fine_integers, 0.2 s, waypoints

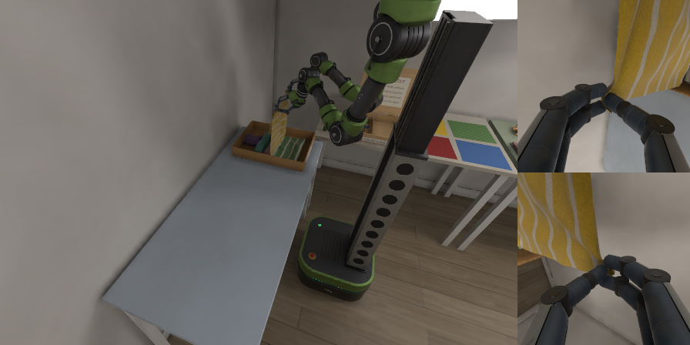R 506 -340 1148, 81 0 -58, 58 0 81, 0, tips 0 -3 145, 12 9 147, -12 0 144. L 507 -94 1148, 81 0 -58, -58 0 -81, 0, tips 0 8 144, 12 -5 146, -12 -3 146. Base. Camera 168 1074 1760, 27 -70 -66, -93 -36 0
50630,-33968,114840,16498,16523,8502,0,0,-325,14509,1151,871,14717,-1151,3,14358,50699,-9357,114787,-16498,16514,-8446,0,0,850,14427,1151,-466,14600,-1151,-303,14559,0,0,0

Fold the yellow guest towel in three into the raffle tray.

49037,-34006,112489,16947,16956,8064,0,0,2195,12873,1151,-1456,13554,-1151,-1186,13671,48984,-9326,112458,-16919,16953,-7971,0,0,-1580,13026,1151,1505,13534,-1152,1516,13543,-14,-21,-1
